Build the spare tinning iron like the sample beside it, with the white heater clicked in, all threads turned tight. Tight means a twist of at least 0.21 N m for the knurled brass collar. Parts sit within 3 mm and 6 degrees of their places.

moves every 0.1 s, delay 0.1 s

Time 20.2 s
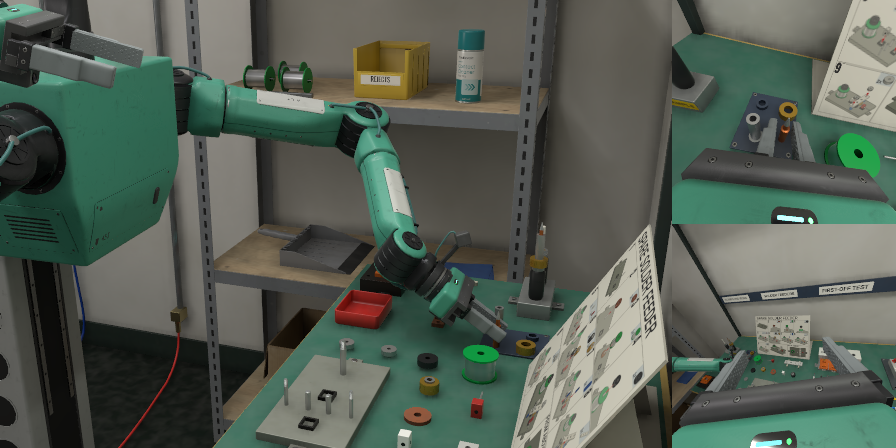C519 R448525441596529503502503400110e372588399 L571649535579557476471500404022e514580632

L499499501500499500479
hold
L499499501500500500500
hold
hold
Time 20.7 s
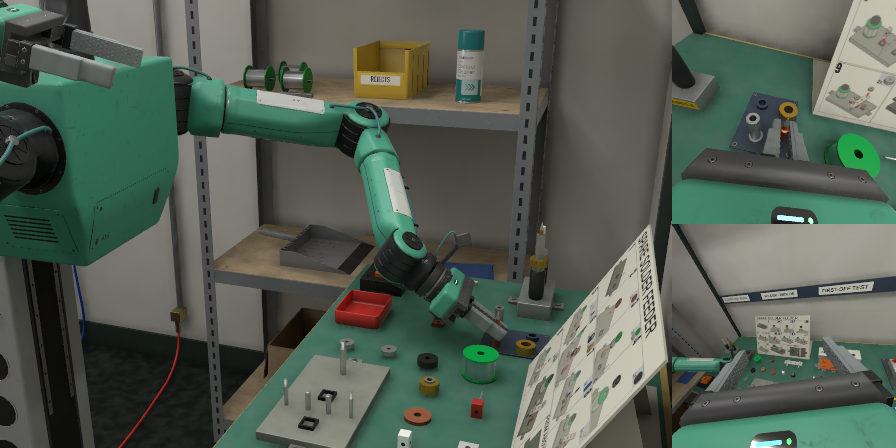C519 R448525441596529503502503400110e372588399 L571649535579557477472500404011e514580632

hold
L499488502
L500476503
L502463508e501478511
L504455515e500471517
L506452521500501500500e497470524
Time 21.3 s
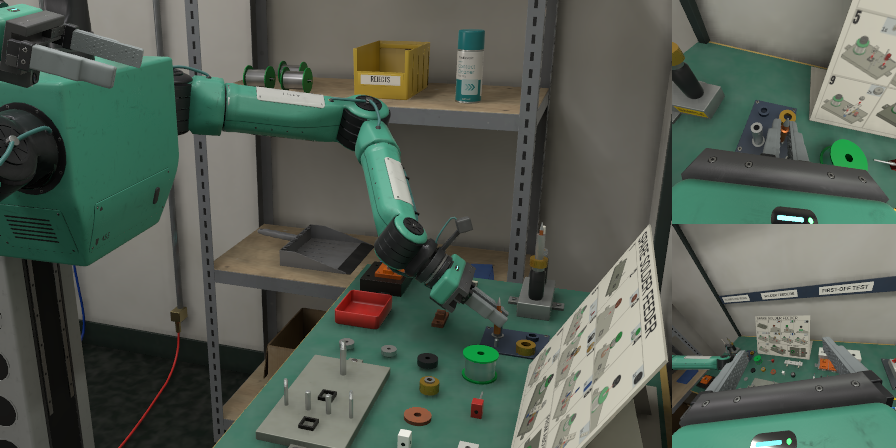C519 R448525441596529503502503400110e372588399 L571640536579557477472500404011e514576635

L509453527e494471529
L512456530500501500500
L515458532
L517462535500501500500
L519465538e486481531
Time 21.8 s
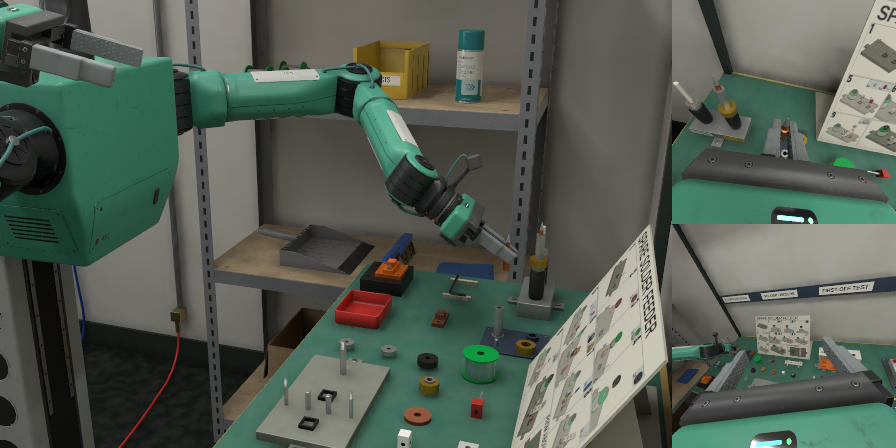C519 R448525441596529503502503400110e372588399 L577617549579557475470500405011e510561650

L522471541499501500500e485484530
L525476543500501500500e485486527
L527485544500501500500e486493524
L529493544500501500500e489498518
L530504541e492502513
